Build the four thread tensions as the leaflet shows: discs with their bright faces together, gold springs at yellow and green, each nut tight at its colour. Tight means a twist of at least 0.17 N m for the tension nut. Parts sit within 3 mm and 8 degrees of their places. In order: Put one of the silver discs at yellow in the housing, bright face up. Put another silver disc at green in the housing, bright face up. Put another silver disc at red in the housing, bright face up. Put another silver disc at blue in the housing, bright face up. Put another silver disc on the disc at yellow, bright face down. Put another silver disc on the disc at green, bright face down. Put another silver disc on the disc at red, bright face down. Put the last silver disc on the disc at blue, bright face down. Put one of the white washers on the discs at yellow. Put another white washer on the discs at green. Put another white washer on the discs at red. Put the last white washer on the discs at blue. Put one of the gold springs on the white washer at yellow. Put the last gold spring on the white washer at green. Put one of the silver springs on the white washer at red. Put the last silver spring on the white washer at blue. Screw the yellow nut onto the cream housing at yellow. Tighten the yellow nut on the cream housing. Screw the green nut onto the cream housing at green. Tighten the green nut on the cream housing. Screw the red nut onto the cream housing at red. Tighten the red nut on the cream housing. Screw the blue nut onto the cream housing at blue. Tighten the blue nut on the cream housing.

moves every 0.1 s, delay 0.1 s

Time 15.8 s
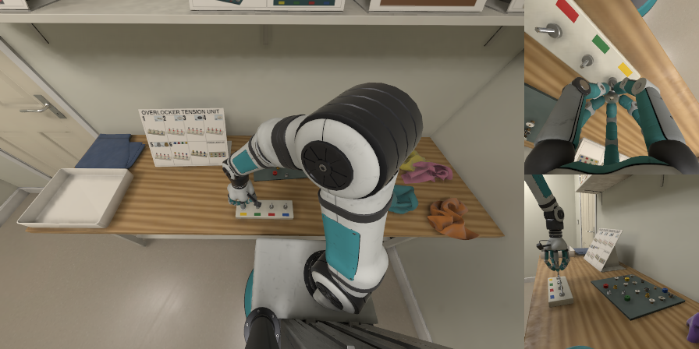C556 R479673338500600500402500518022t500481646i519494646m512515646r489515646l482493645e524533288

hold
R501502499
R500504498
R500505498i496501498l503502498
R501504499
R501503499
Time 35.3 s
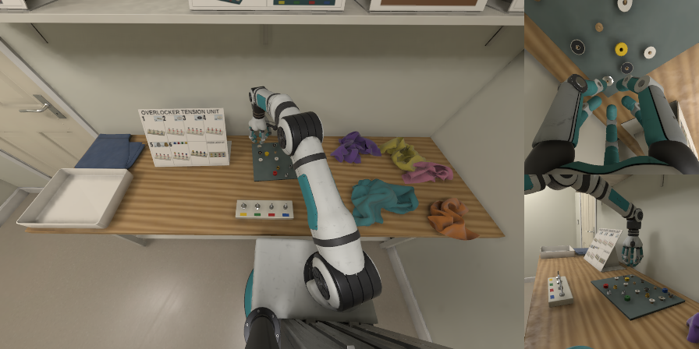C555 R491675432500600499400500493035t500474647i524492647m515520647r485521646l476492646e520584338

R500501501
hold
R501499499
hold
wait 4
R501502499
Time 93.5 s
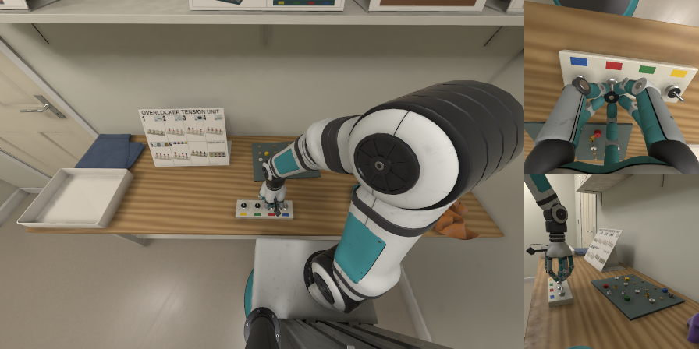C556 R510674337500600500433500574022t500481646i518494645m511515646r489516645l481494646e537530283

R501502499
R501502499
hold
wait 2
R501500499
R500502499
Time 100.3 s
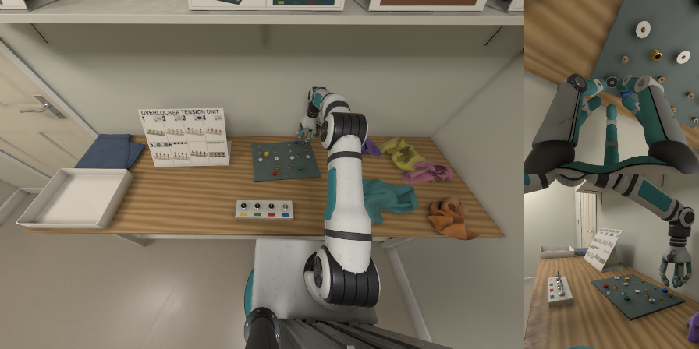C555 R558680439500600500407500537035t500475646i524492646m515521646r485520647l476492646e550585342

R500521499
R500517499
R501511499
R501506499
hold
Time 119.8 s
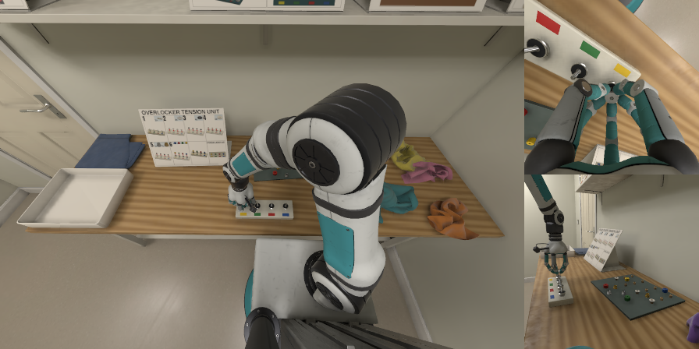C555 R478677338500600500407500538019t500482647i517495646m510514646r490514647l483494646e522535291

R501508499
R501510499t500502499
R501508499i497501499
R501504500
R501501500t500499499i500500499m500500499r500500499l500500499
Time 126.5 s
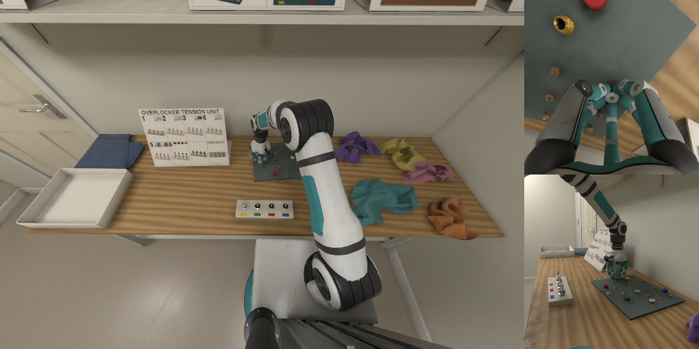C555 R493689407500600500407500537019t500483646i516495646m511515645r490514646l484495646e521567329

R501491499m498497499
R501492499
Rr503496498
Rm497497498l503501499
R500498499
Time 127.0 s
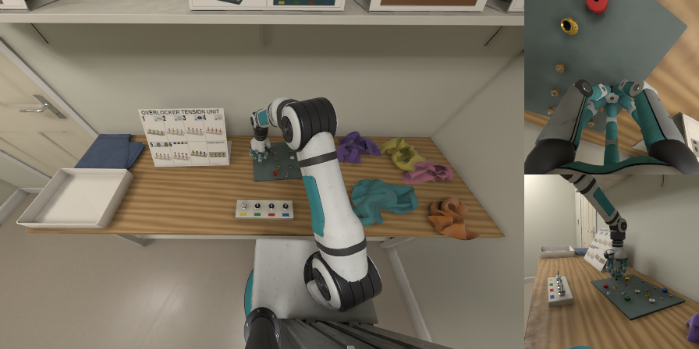C555 R493687407500600500407500537019t500484646i516495646m511515646r490515646l484495646e521565328

hold
hold
hold
R501495499m498497499
R501489499
R501480496
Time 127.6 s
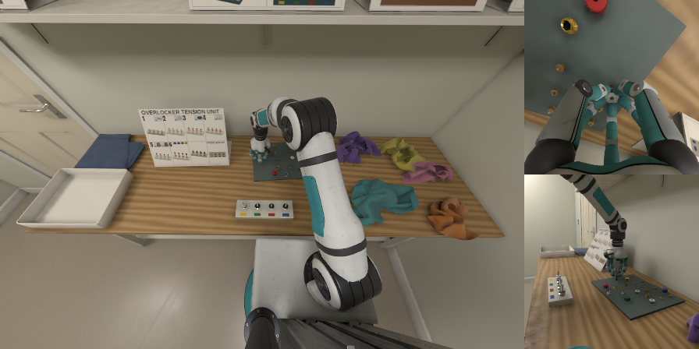C555 R493685407500600500407500537019t500484646i516495646m511515646r490515646l484495646e521564327

R501474492i496502499r502496498l503501499
R500473484t500502499i497502499m499498499l502501499
R500477474
R499485462r502497498l501500499
R499493454t500501499i498501498m499499499
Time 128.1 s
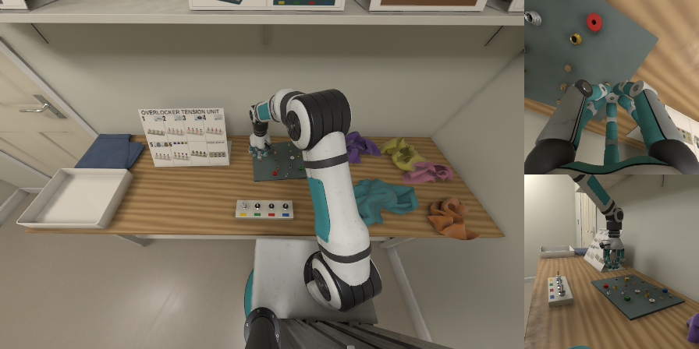C555 R493673398500600501407500537019t500484646i516495647m511515646r489514646l484495646e523553316

R499498450i498501499r502498499
R499499448t500502499
R499499447t500504498i495502497m498496498r504496497l504502498
R499499447i494502497r504494497l505502498
R498499448i494502497m497496498
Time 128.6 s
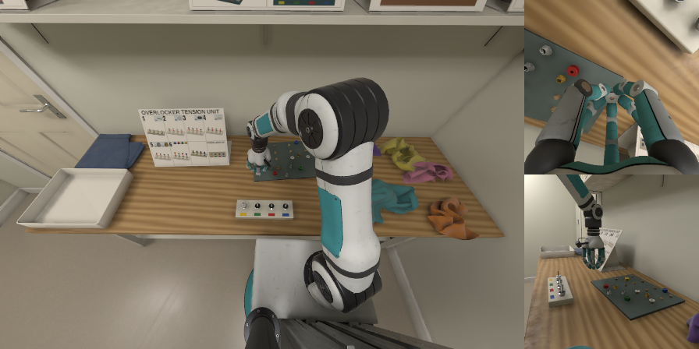C555 R492673370500600501407500537019t500484646i516495646m511515646r490515646l484495646e525541299

R498499448
R499500449
R500500452
R499501459
R499503468
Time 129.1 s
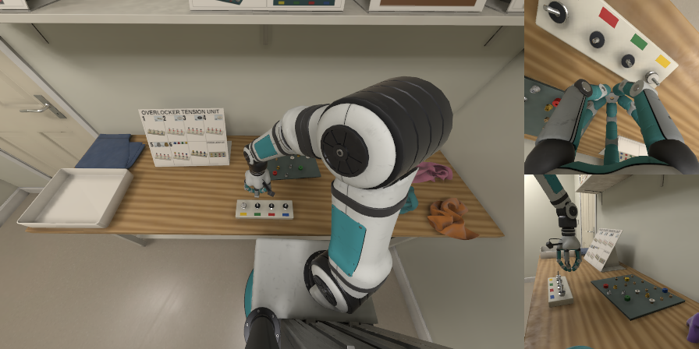C555 R491673343500600501407500537018t500484646i516495646m511514646r490514646l484495646e529534284

R500505479
R501505487
R501504494
R501502498
R501501499
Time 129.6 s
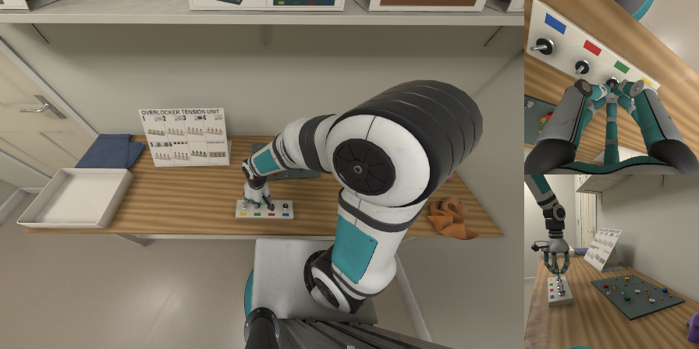C555 R494672338500600500407500538018t500484646i516495646m511514646r490514646l484495646e532531285

hold
hold
hold
R501501500
R501503500
R501504500
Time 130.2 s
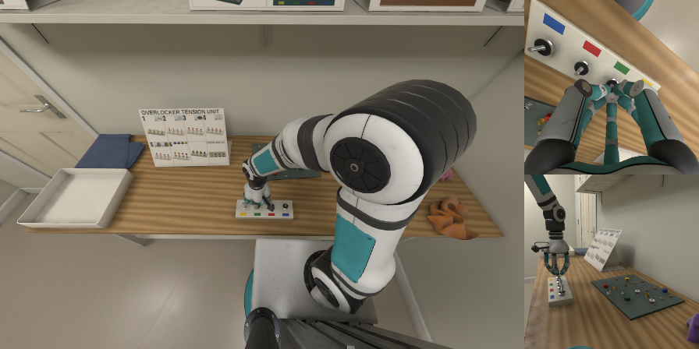C555 R494673338500600500407500538018t500484646i516495646m511514646r490514646l484495646e531531286

R501504500
R501503499r504494496l503502499
R501502499
R501502499
R501502499
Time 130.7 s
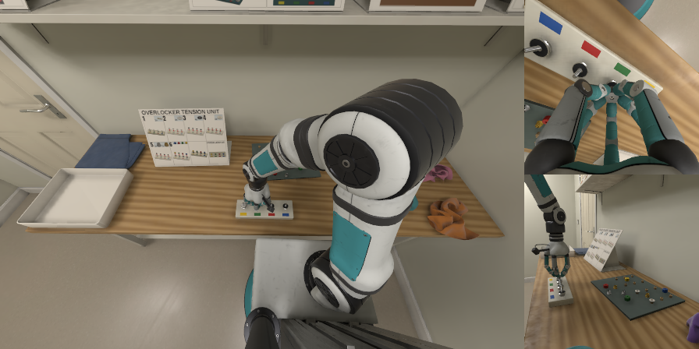C556 R494676338500600500407500538018t500484646i516495646m510514646r490514646l484495647e530532287

hold
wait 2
R501500500
R501502500
R501505499
R501507499
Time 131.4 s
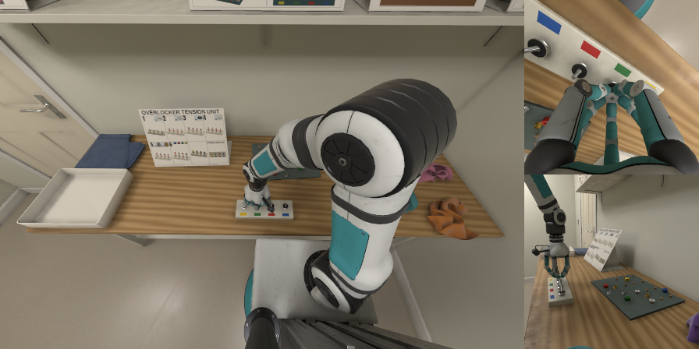C555 R494677338500600500407500538018t500484646i516495646m510514646r490514646l484495647e529532288

R501509499
R500509500
R500507500t500503499i494501497l504501498
R501503499t500502499i495501498m498497498r503496497l503501498
Rt500501499i499501499m499499499r501499499l501500499
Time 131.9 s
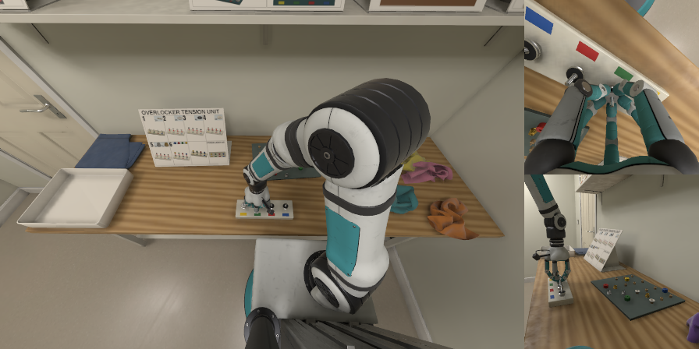C555 R490684335500600500407500537018t500483646i516495646m510514646r490514646l484495647e524537289

Rt500500499i501500500m500501500r500501500l499500500
Rt500499500m501501500
Rt500499500i501500500m501501500r500501500l499500500
Rt500499500i501500500m501501500r499501500l499500500
Rt500497500i503499500m502502500r498502500l496499500
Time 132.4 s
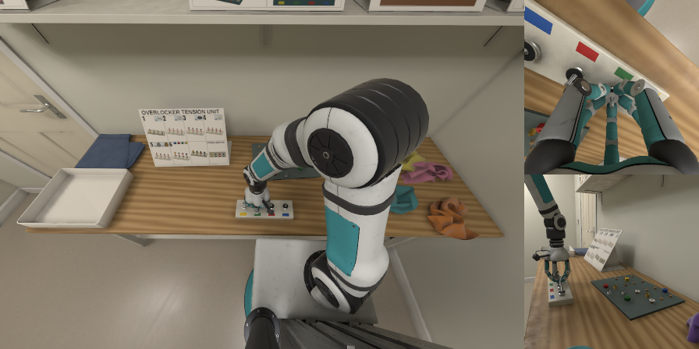C556 R494681338500600500407500538022t500482646i517495646m511516646r489516646l482494646e527534291

Rt500496500i505498500m502503500r498503500l495498500
Ri504499500m501502500r499502500l497499500
Rt500498500r499501500l498499500
Rt500498500
Rt500498501i501500501m501501501
hold
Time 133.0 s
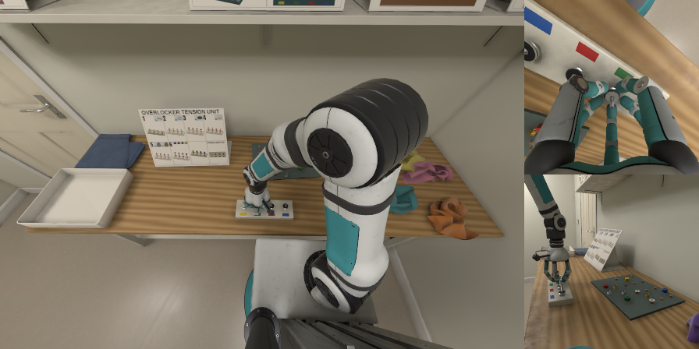C556 R494681338500600500407500538029t500477646i522493646m513518646r487518646l478493646e527534291

hold
R501495500r499501500
R501489500
R501482499
R501477499
R504479503
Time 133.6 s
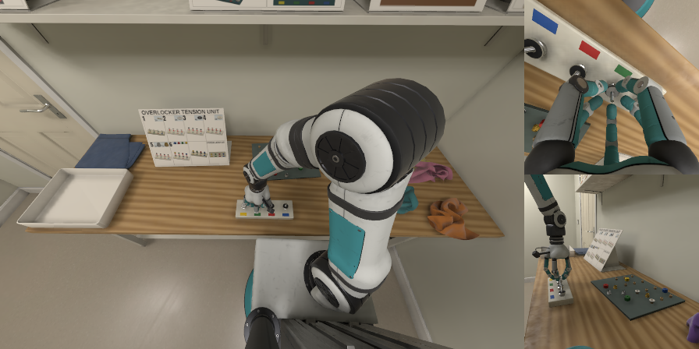C555 R491679335500600500407500537031t500476647i522493647m514519647r486519646l478493646e528534284

R507484510
R513490520
R519494530
R524497537
R527498542
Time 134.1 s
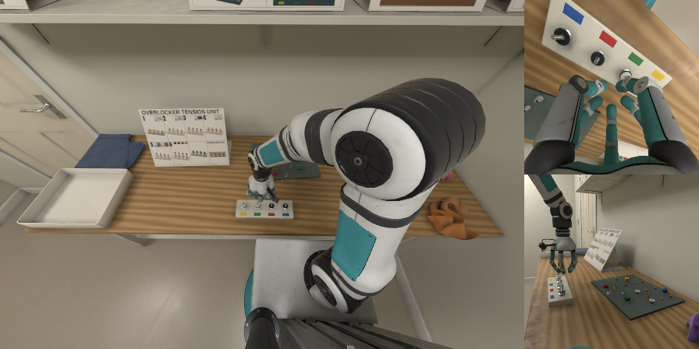C555 R501669348500600500407500538031t500476647i522493647m514519647r486519646l478493646e534532289

R529499544
R529500543
R529500543
R529499543
R529499544
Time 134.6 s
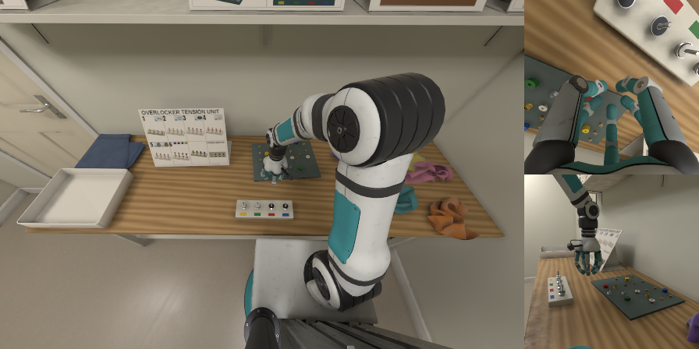C555 R514673373499600500407500537031t500476647i522493647m514519647r486519646l478493646e533540301

R529499543
R528499543
R528499543
R528499542
R527500540
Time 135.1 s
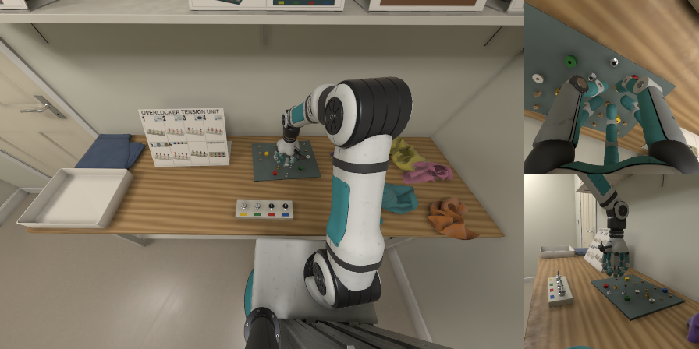C555 R527673395500600499407500537031t500476647i522493647m514519647r486519646l478493646e538549316

R522501534
R518502526
R513503517
R508504510
R504504504
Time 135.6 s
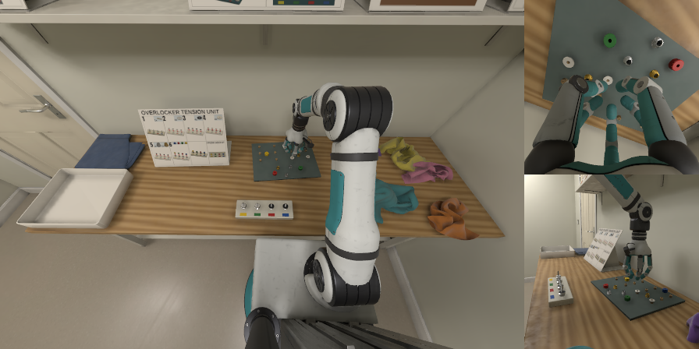C555 R537674410500600500407500537031t500476647i522493647m514519647r486519646l478493646e541557324

R502502501
hold
hold
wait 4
R500503499
R500508498
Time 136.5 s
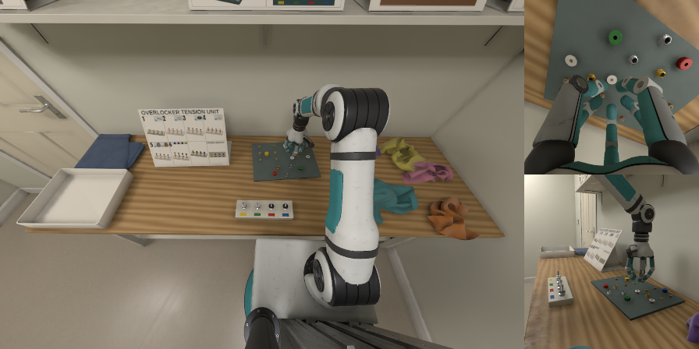C555 R537675411500600500407500537031t500476647i522493647m514519647r486519646l478493646e541558325

R501515498
R501521499
R501523499
R501522499
R501516499
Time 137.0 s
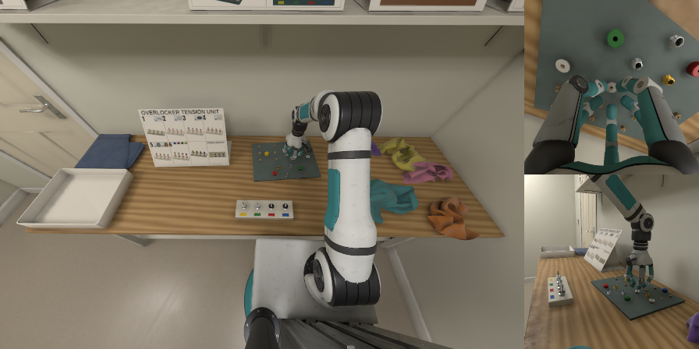C555 R537686411500600500407500537031t500476647i522493647m514519647r486519646l478493646e541563329

R501511499
R501506499
R501503499
hold
hold
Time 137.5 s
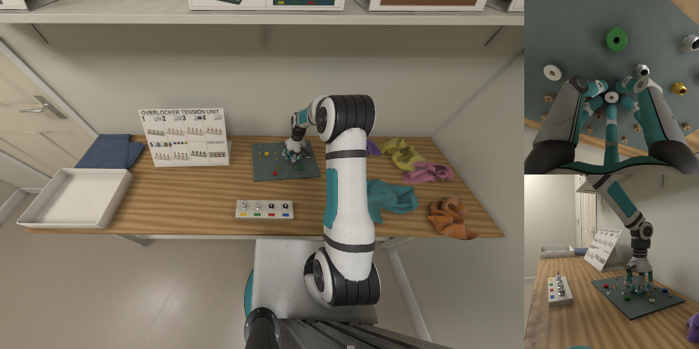C555 R537691411500600500407500537031t500476647i522493647m514519647r486519646l478493646e541564331

Rt500502500i498500500m499498500r501499500l501500500
Rt500505500i495501500m497496500r502497500l504501500
Rt500505500i495501500m497496500
Rt500504500i496501500r503497500l504502500
Rt500502500i497501499m498498499r501499500l502501500
Rt500505498i493502497m496494497r504495498l506502498
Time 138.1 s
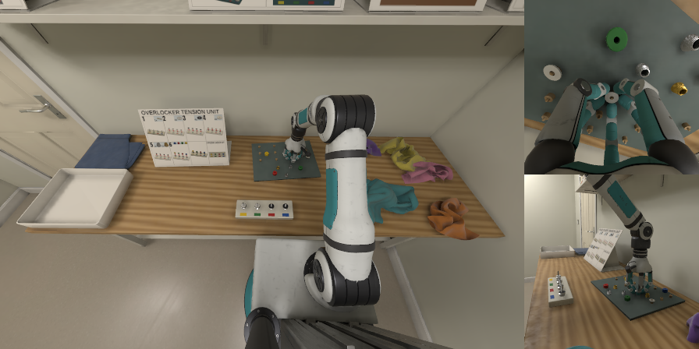C555 R537691411500600500407500537021t500482647i517494647m511515647r489516646l482494647e541564331

Rt500501500i499500500m499499500r501498500l501500500
Rt500502499i497501499m498497499r501498499l503501499
Rt500504498i495502497m497495497r503496498l506502497
R501498499t500503498i495502497m497496497r502497498l505502497
R501496499t500502499i497501498m498497498r501498499l503501498
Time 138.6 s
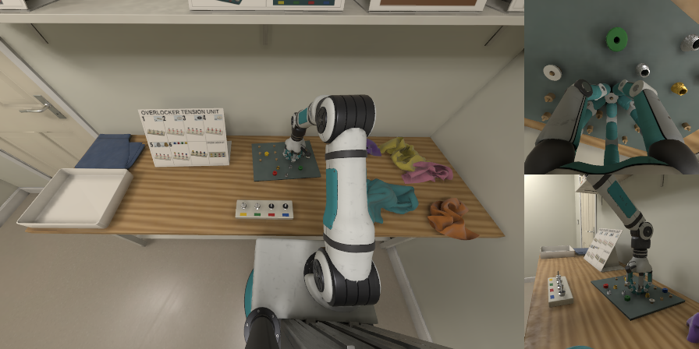C555 R537691411500600500407500537018t500483646i515495646m510514646r490515646l483494646e541564331

R501493499l503501498
R500491499t500503499i496501498m497496498r502497498l505502498
R500491499r503496498
R501492499t500504498
R501495499l505502497
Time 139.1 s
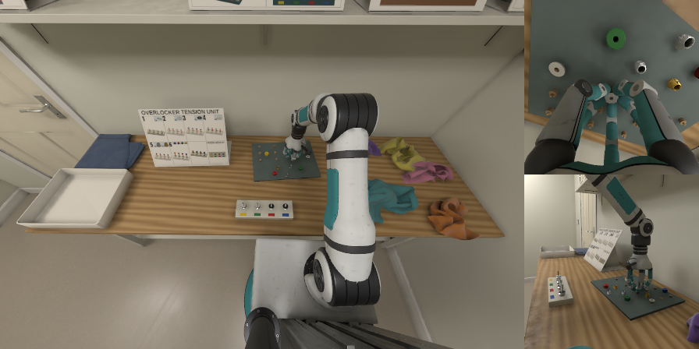C555 R537687411500600500407500537018t500483646i516495646m510514646r490515646l483494646e541563329

Rt500503498r502497498
R501499499t500502499l504501498
hold
R501498499t500503499m496495497r502496498l505502498
R501495499
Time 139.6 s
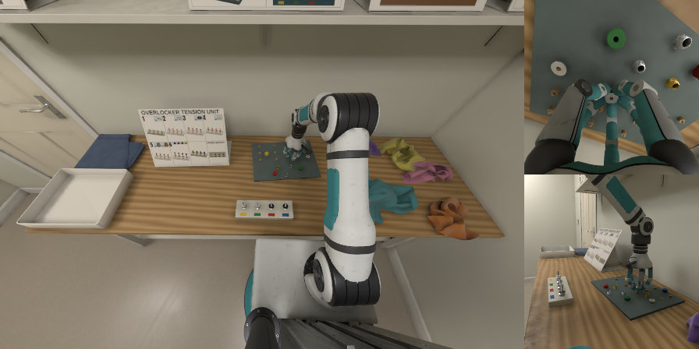C555 R537687411500600500407500537018t500483646i516495646m510514646r490515646l483494646e541562329

R500490499i496502498
R500481496m497496497
R498474493
R495473485m497497498r502497499l504502498
R491476477i497501499
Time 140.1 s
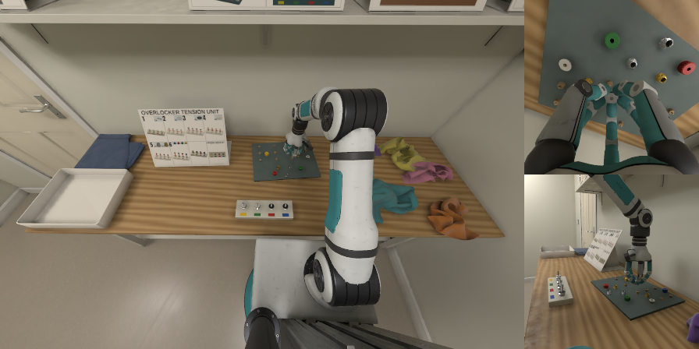C555 R536677407500600500407500537018t500483646i516495646m510514646r489515646l483494646e541556323

R487485466
R484493458t500502499m498496498r502497498
R482498454m498497498r501497498
R481499453i498500499r501498498l503501498
R481499452t500501499m498498499r501498499
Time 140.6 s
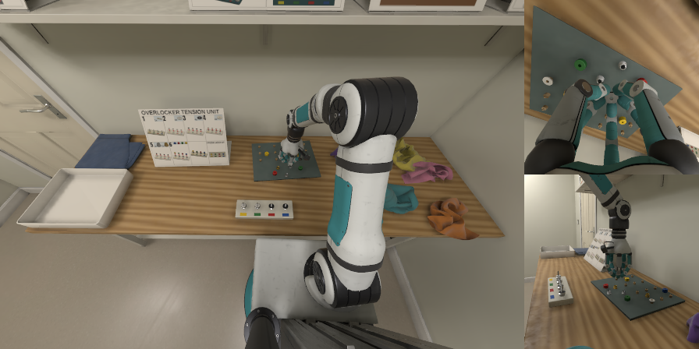C555 R527673385500600501407500537019t500483646i516495646m510514646r489515646l483495646e538544308

R481499452t500502499i497501499m498497499
R481499452t500503499i496501498m497496498r502497499l505502498
R481499452i495502498r503496498
R481499452t500503498m497495497
R481499452i496501498m497496498r502497498
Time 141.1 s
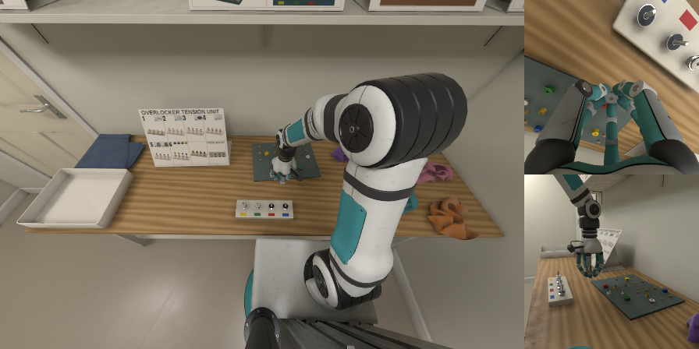C555 R516673359500600501407500537018t500483646i515495646m510514646r490515646l483495646e535536291

R482500454t500502499i498501499m498497498r501498499l503501498
R483501457i497501498m497497498r501497498l504501498
R486502463t500503499i496501498m497496498r502496498l505502498
R490503471m497496497l505502497
R493504480
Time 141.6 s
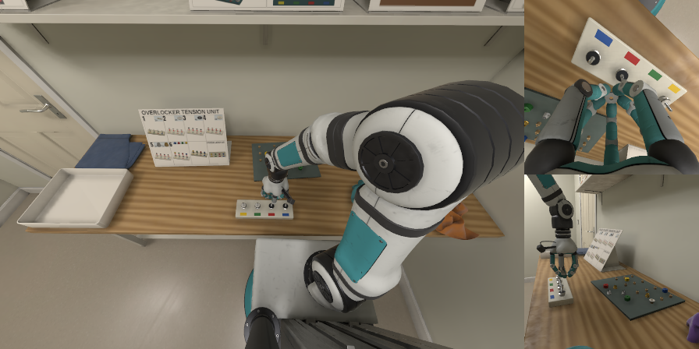C555 R511671340500600501407500538018t500483646i515495646m510514646r489515646l483494646e539529282

R496505488
R499504495m497496498l505502498
R501503498
R501501500
hold
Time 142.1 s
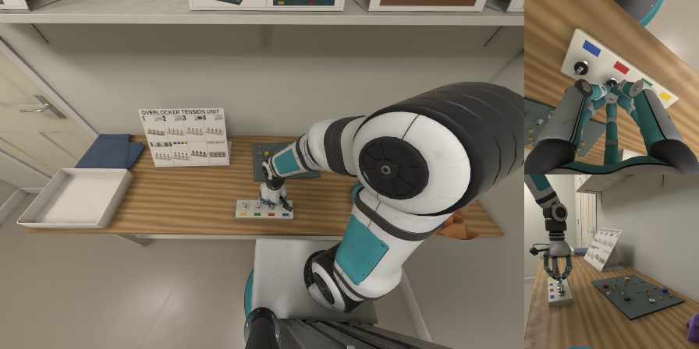C555 R510673337500600500407500538018t500483646i515495646m510514646r489515646l483494646e538529282

hold
hold
R501501499
R501503498
R501504498r502497499
R501504499
